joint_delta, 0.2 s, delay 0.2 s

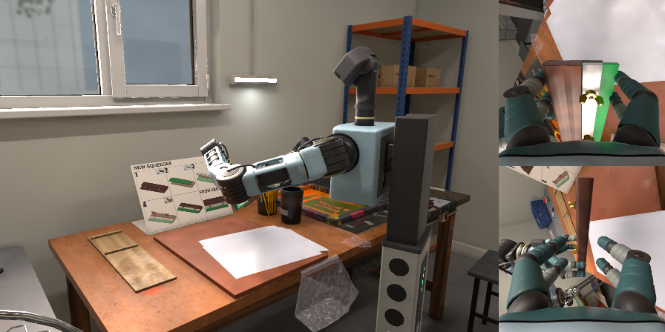R joints 57 53 -67 136 -134 51 41, 436 -7 222, 50 66 -56, -45 -35 -82, 43, tips 19 -30 131, 19 30 131, -19 30 131, -19 -31 131. L joints 67 33 -62 83 -75 105 89, 440 104 177, -46 -35 -82, 64 51 -57, 87, tips 18 51 131, 19 -52 132, -19 -52 132, -19 51 132. Torso joints 683. Base. Camera -301 1171 574, 55 -81 -21, -82 -57 0

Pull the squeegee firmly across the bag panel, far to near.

R495468489472479500500501i500500500m500501501r500499500 L499502502502501498498485t500462495i500558487m500557488r500444488 B500500500
